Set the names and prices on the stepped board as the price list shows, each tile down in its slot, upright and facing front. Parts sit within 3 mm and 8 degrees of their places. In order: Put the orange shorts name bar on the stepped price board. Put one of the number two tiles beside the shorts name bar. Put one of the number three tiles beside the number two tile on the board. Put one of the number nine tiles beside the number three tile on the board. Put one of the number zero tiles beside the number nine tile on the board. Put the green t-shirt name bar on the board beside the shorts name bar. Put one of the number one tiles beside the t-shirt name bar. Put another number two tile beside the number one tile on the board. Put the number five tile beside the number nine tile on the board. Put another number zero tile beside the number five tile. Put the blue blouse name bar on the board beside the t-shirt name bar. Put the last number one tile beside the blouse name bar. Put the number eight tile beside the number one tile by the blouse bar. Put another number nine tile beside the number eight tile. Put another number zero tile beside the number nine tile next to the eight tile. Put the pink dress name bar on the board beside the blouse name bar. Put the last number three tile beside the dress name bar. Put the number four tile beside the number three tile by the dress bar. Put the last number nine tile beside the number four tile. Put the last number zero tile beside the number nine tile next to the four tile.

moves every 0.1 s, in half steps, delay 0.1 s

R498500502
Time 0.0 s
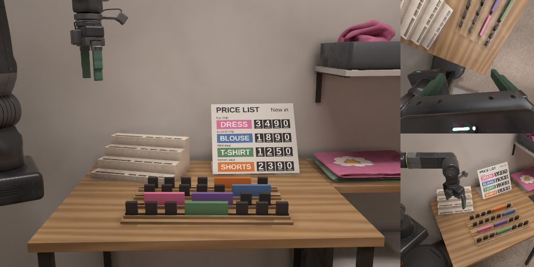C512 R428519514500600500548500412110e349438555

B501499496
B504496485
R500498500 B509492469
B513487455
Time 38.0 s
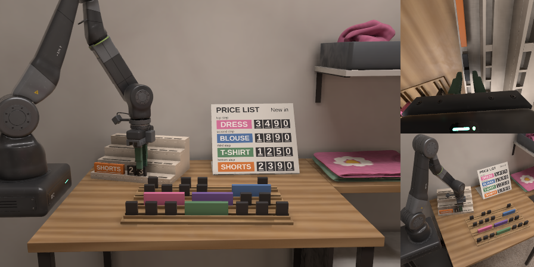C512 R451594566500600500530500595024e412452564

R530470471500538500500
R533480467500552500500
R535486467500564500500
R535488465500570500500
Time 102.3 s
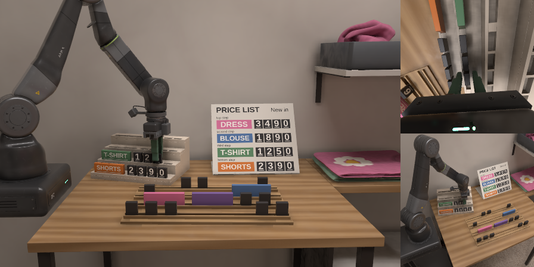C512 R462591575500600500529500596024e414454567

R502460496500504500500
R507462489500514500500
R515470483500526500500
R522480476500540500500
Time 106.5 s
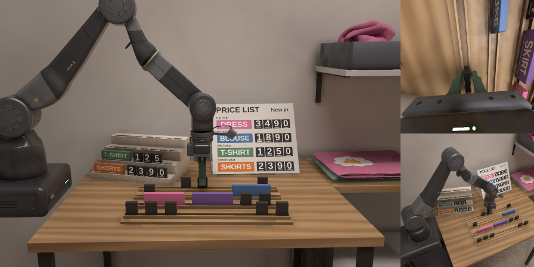C512 R500600538500600500496500400022e441470548

hold
R498496500
R498480500
R498464500500498498500
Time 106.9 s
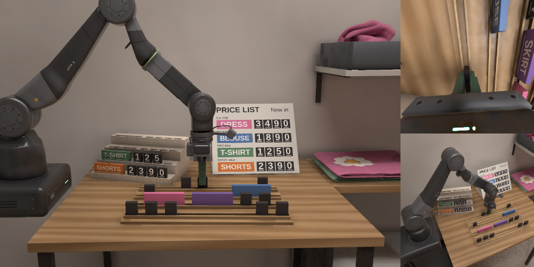C512 R500600538500600500496500400011e441470548

R498458502500490498500
R494462504500478500500
R491466509500462502500
R485468515500450502500
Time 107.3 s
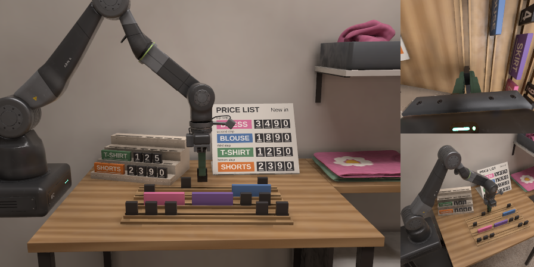C512 R500592538501600500504500400011e436466548

R484472519500440500500
R482476522500436500500
R480480524500434500500
R478482524500432500500
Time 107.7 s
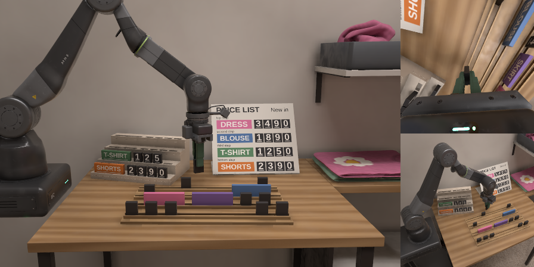C512 R497586542500600500545500411011e431462549

R476484526500432500500
R476486526500432500500
R476488528500432500500
R476488526500432500500
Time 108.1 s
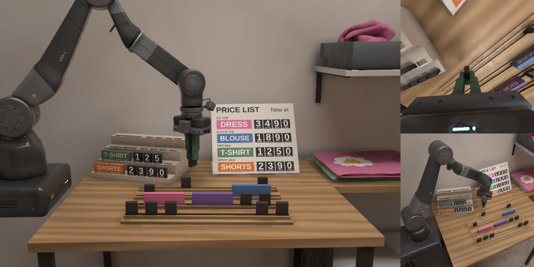C512 R492583548500600500583500445011e426458552

R478490526500432500500
R476492528500434500500
R476492528500434500500
R476494528500432500500
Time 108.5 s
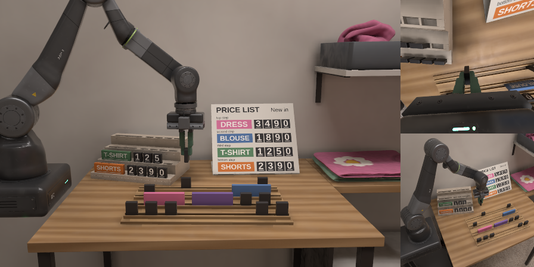C512 R487581554500600500600500492011e422456554

R476496528500432500500
R476496528500432500500
R474498528500432500500
R476500528500432500500
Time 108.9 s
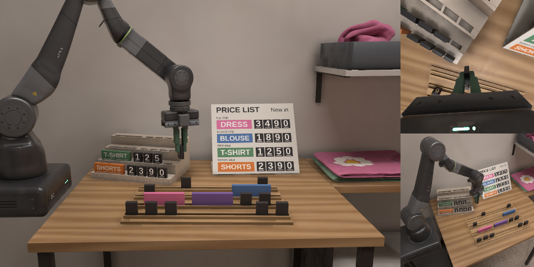C512 R482580560500600500591500542011e418454557

R476500526500432500500
R476502526502434500500
R476504528502440500500
R476508528500448500500
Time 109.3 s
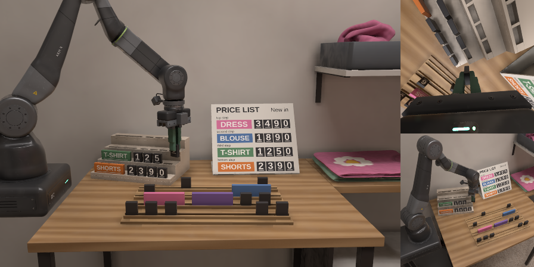C512 R477580566500600500559500581011e416453559

R478514524500460500500
R482520520500474500500
R487522511500486500500
R492520505
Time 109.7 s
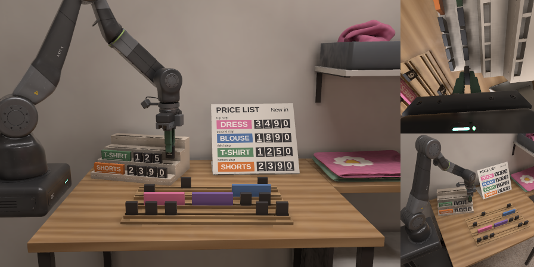C512 R473584571500600500531500595011e415453563

R498512500
R498504500
hold
hold
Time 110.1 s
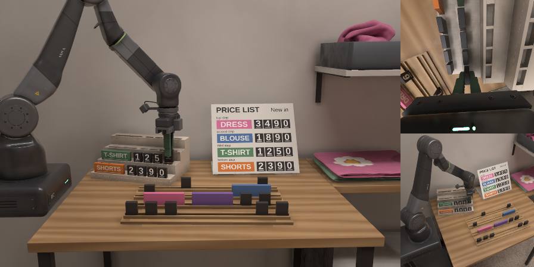C512 R473587572500600500529500596011e417455564

hold
R496500500
R492502501
R492504501
R496508498
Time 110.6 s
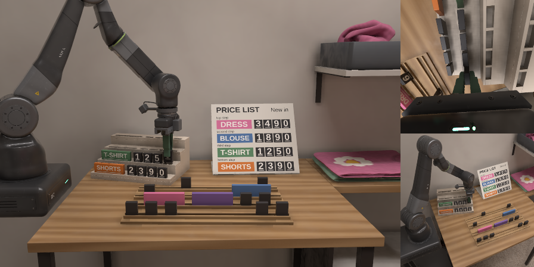C512 R472587573500600500529500596011e416454564

R498510498
R498510498
R498510500
R498512500
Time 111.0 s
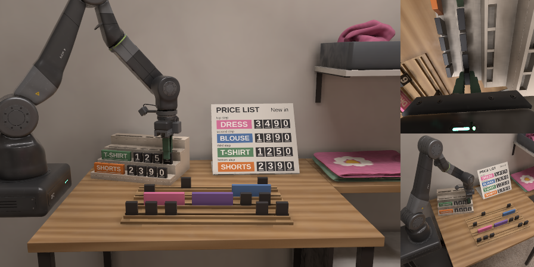C512 R472590572500600500529500596011e418455565

R498508500
hold
R498498500
hold
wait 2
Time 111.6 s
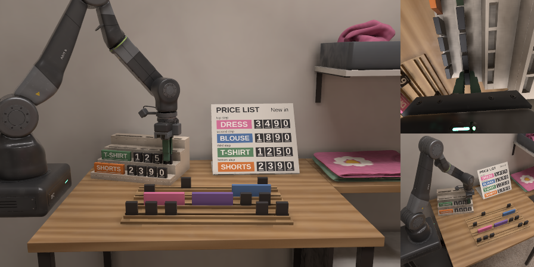C512 R471591572500600500529500596011e419456565

hold
hold
R498500500500500500513
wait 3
R498492498
R498472498
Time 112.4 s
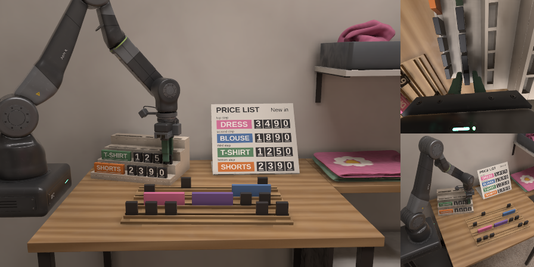C512 R471591573500600499529501596024e419456566

R503456494502504498500
R517456483502512498500
R530466471500524500500
R539476465500540502500
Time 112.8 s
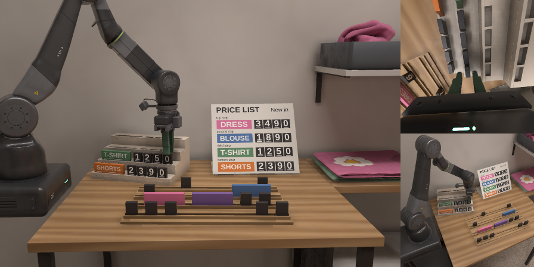C512 R472585572501600500531500595024e415453562

R543484462500552502500
R543490460500562500500
R543492460500566500500
R543494460500568500500
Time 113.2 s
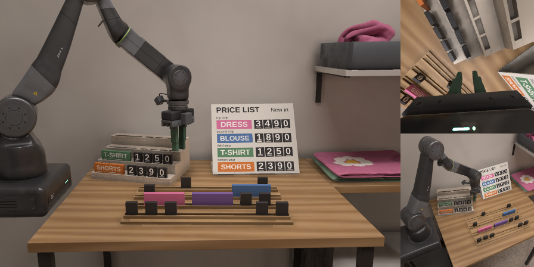C512 R482580563500600500565500576024e418454558

R545494462500568500500
R545496462500566498500
R545498460500566500500
R543498460500568500500
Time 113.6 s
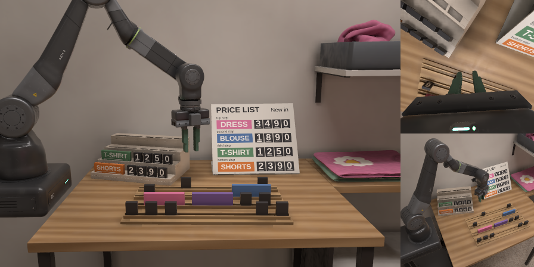C512 R492579555500600501594500535024e424457554

R543500460500568500500
R543500462500568500500
R545500460500568500500
R545502462500568500500
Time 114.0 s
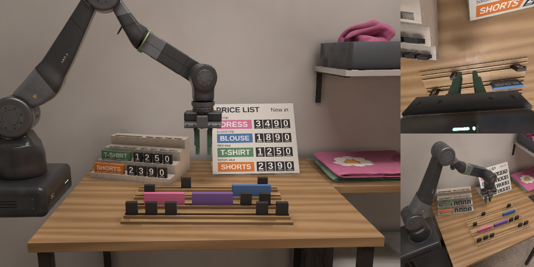C512 R502579547500600501599500484024e431461551

R545504460500568500500
R543504462500566498500
R543504462500566498500
R543506462500568500500
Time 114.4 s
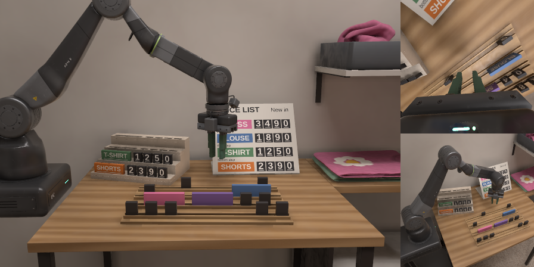C512 R512580538500600501579500438024e437467547

R545508460500568500500
R543512462500568500500
R543512462500566500500
R543514464500560500500
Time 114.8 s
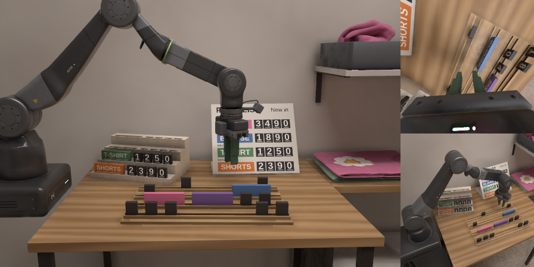C512 R522582530500600501538501408024e444474543

R541520464500550500500
R537526467500536500500
R532532471500524498500
R519534482
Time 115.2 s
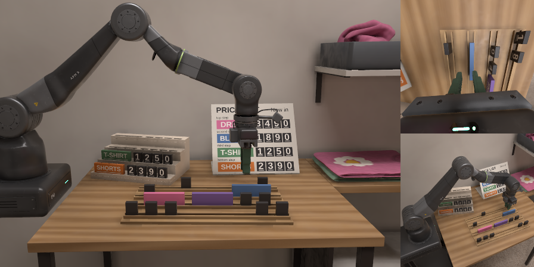C512 R530586523500600501504501400024e452483539

R507528493
R502514498500500500500
hold
hold
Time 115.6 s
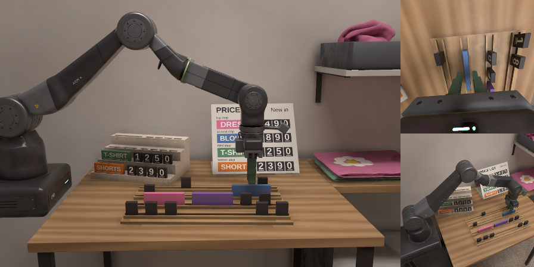C512 R534593520500600501496501400024e455488537

hold
hold
hold
R498498502
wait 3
R498516500
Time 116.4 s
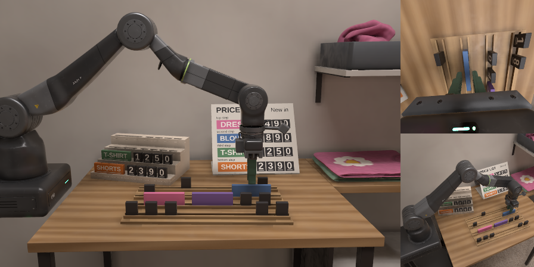C512 R534593520500600501496501400024e455488537

R498532500498500500500
R498534500
R498522502500500500476
R498510502
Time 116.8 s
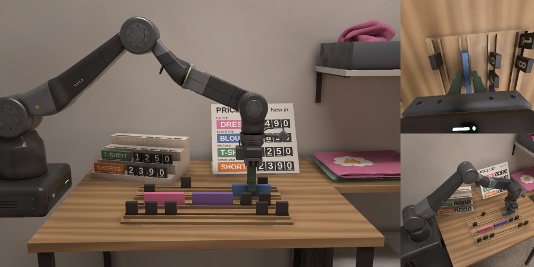C512 R534598520500600500496500400024e457491538

R498502500
hold
hold
hold
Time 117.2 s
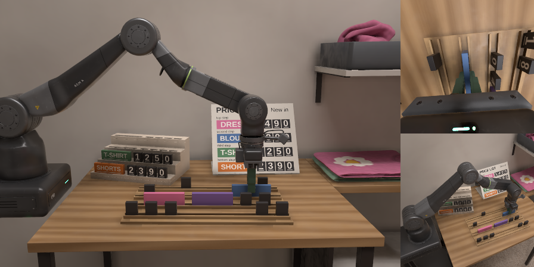C512 R534600520500600500496500400012e457491538

R498494500
R498480500
R494462502500498498500
R479446516500488498500
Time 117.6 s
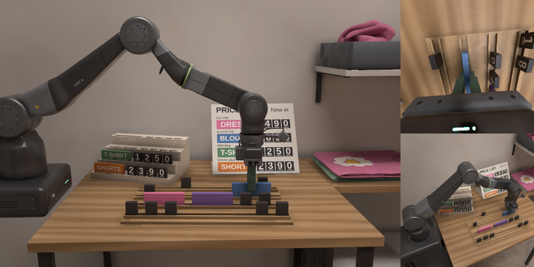C512 R534597520500600500496500400011e457491538

R458440532500476500500
R438446547498460502500
R422456557498446502500
R415464563500434500500
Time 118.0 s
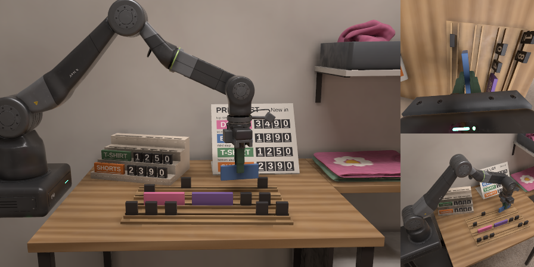C512 R526587526501600500514500401011e449479541

R413468563500428500500
R413472563500426502500
R413476565500426502500
R413478565500426500500
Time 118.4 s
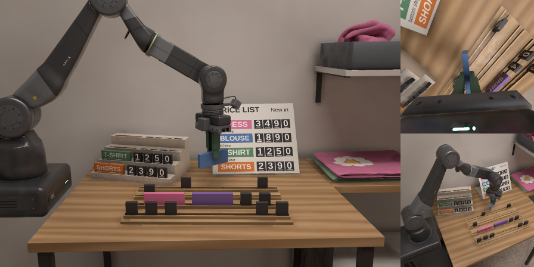C512 R506580541500600500567500426011e435464548

R413478565500426500500
R411480564500426500500
R411482564500426502500
R411484566500426502500
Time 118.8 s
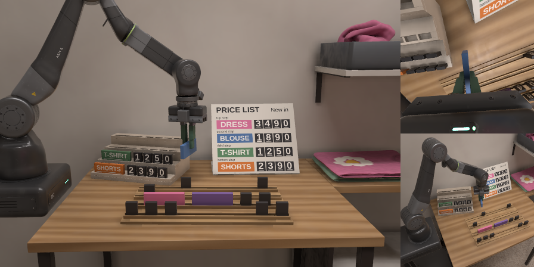C512 R487575556501600500596499473011e420454554

R413486565500426500500
R413488565500426500500
R411490566500426502500
R411490566500426502500
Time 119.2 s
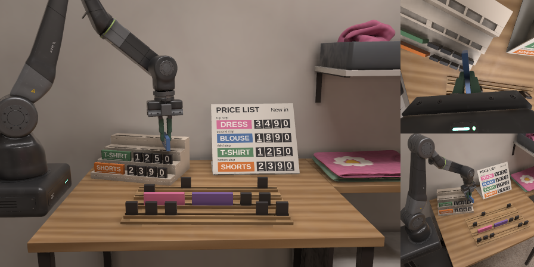C512 R471573568501600500598499521011e406448558

R411492566500426500500
R411496566502426500500
R411500564502428502500
R411504564500434502500
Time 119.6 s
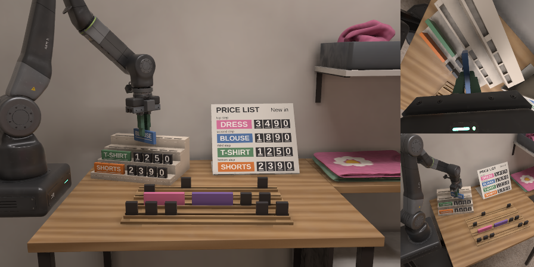C512 R449572584501600500566500575011e393444561

R415510563500442500500
R430516552502456500500
R449524538502472502500
R472526522500486502500
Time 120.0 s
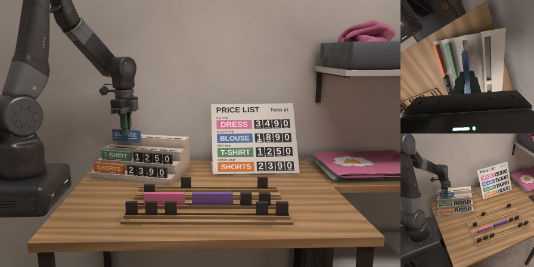C512 R432575596501600500533500595011e385443564

R489524509
hold
R500504498
hold
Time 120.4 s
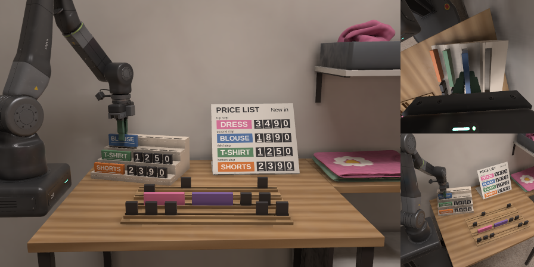C512 R430579599500600500529500596011e386444569

hold
hold
R500498498
R502498498
R502498496
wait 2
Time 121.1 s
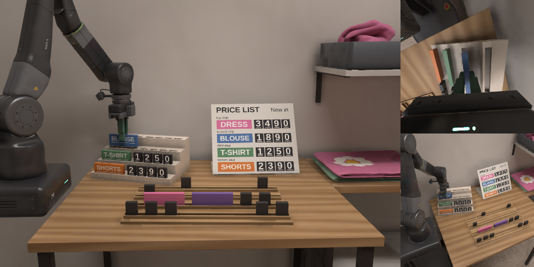C512 R430579598500600500529500596011e386444569

R500500498
hold
R498500498
R492500501
R492502501
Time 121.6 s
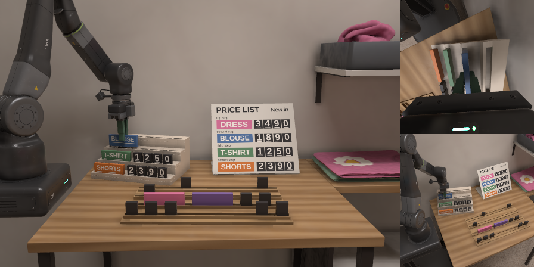C512 R430579598500600500529500596011e387444569

R494506498
R498510498
R500510500
R500510500
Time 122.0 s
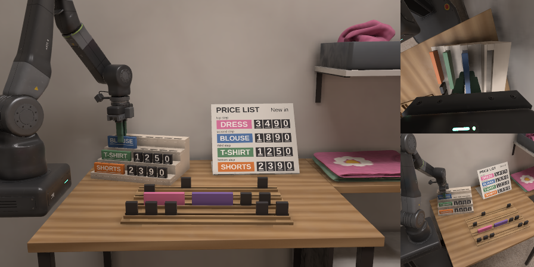C512 R429581598500600500529500596011e387444570

R500510498
R500510500
hold
R500498498
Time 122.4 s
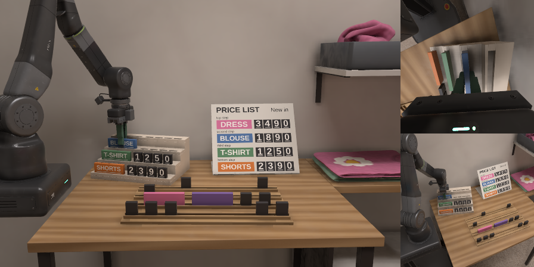C512 R429583598500600500529500596011e388445572

hold
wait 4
R498500500500500500513
hold
hold
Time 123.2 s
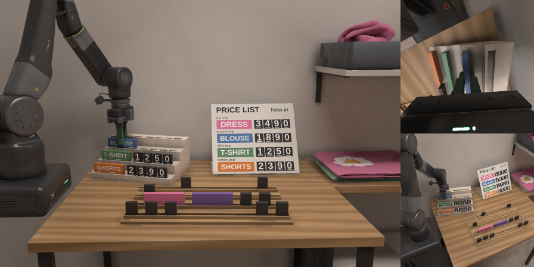C512 R429583598500600500529500596011e388445571

hold
R500496498
R500478498
R503458494502502500500
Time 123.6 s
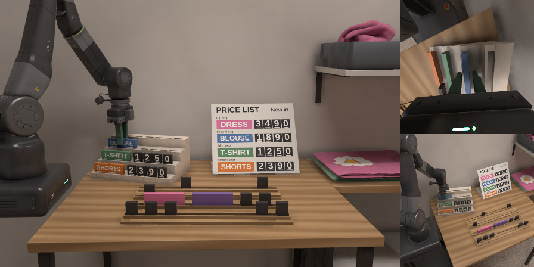C512 R429582599500600500529500596024e388445571

R522448476502508500500
R545448456500518500500
R563462439500532502500
R572476430500544500500
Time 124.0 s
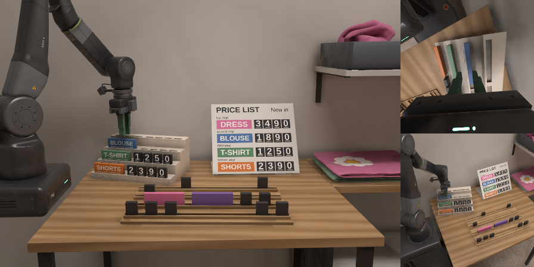C512 R434573594500600500535499593024e384442562

R576488427498552500500
R576494427498556500500
R576498425498558500500
R576500425498558500500
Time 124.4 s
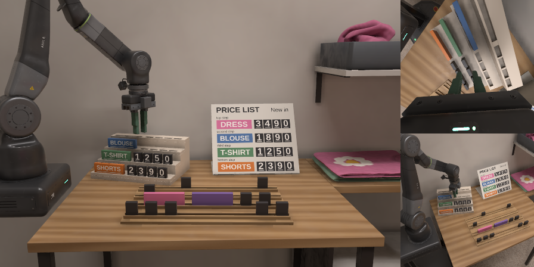C512 R448569581500600501563500578024e391443558

R578502425498558500500
R578504425500558498500
R576506425500558498500
R576506427498558500500
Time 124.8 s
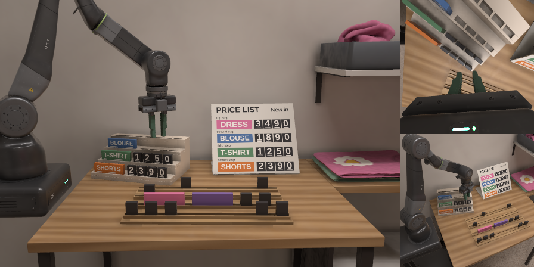C512 R465569565499600500590501544024e402445554

R576508427498558500500
R576508427498558500500
R576510427500558500500
R576510427500556498500
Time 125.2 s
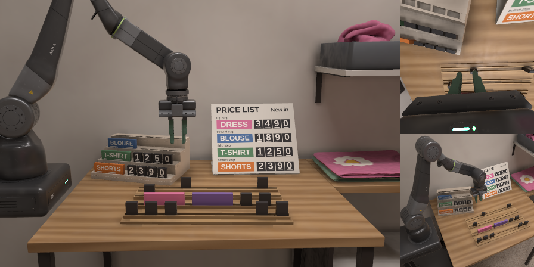C512 R484571547499600500600501497024e415451550

R574512428498556498500
R574512428498558500500
R574512428500558500500
R574514428500556498500
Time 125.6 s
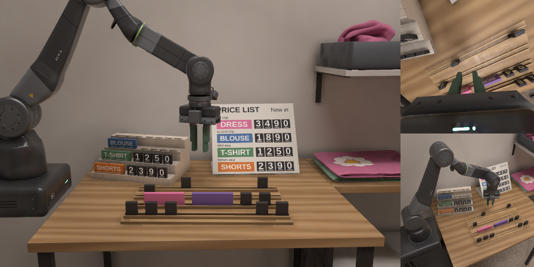C512 R500574532499600500589501455024e428459543

R574516430498556498500
R574516430498558500500
R574516430500558500500
R572518430500558498500
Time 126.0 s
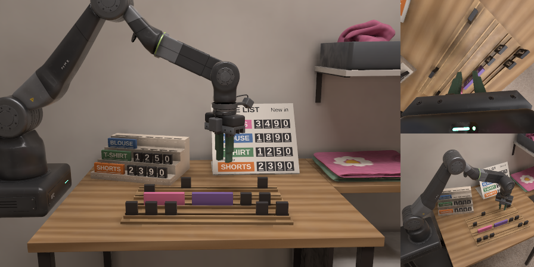C512 R517577516499600500562501422024e441470536

R572522430500556498500
R573524432500556498500
R573526432500552500500
R571530434498544500500
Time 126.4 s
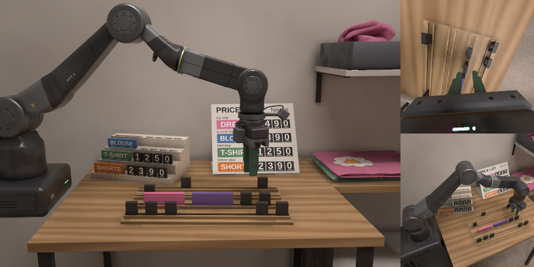C512 R533582501499600501524501403024e453486528

R561534441498532498500
R550534452500522498500
R532532471500512498500
R515530487
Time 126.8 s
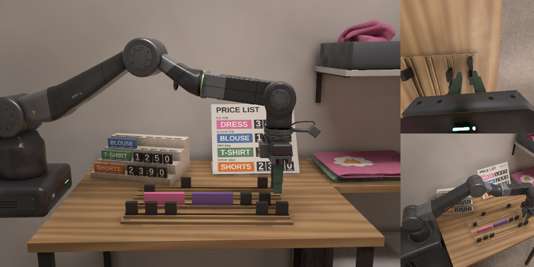C512 R546588489499600500499500400024e463508520

R504516498
hold
hold
hold
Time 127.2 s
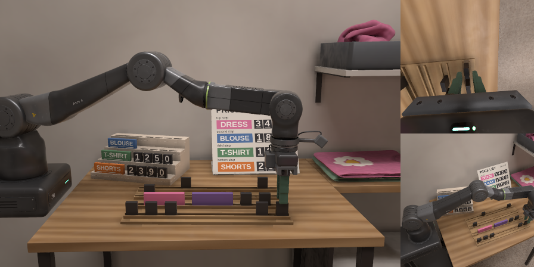C512 R549594486500600500496500400024e465514519

hold
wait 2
R496496504
hold
R496498502
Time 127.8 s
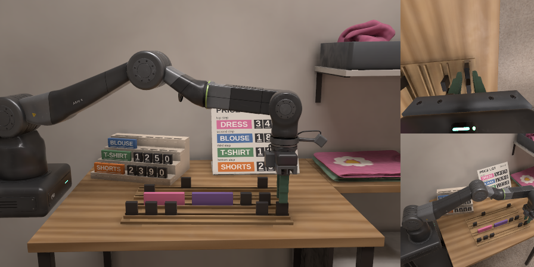C512 R549593486500600500496500400024e465513519

hold
hold
R498514502
R498530502
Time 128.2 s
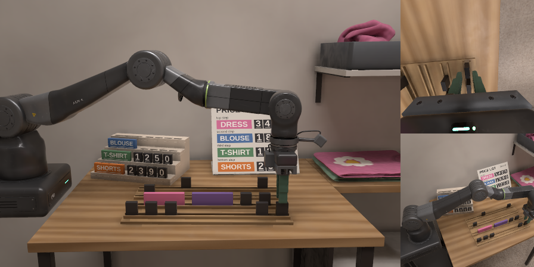C512 R549594486500600500496500400024e465513519

R498532500
R498520500500500498476
R498510500
R498502502500500500500
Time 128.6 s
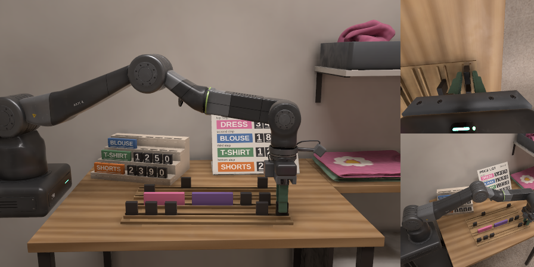C512 R549600486500600500496500400024e466515519

hold
R498496502
R498480502
R496460502
